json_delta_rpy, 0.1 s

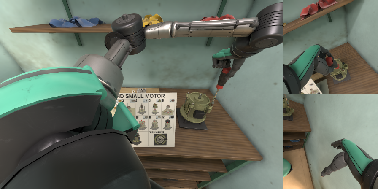R 259 -376 481, 0 0 -100, 99 14 0, 96, tips 15 -12 123, 21 106 124, 4 106 125, -13 107 122, -28 104 102. L 542 196 385, 31 -9 -95, -57 -81 -11, 13, tips 7 -26 124, 20 -64 127, 7 -45 63, -10 -42 57, -21 -42 51. Base. Head 57 39. Camera 50 72 581, 42 65 -63, 84 -55 -1

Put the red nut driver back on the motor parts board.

{"left": {"position": {"x": -0.3, "y": -0.2, "z": -0.4}, "rotation": {"roll": 0.5, "pitch": 0.0, "yaw": -2.7}, "grip": 0.00}}
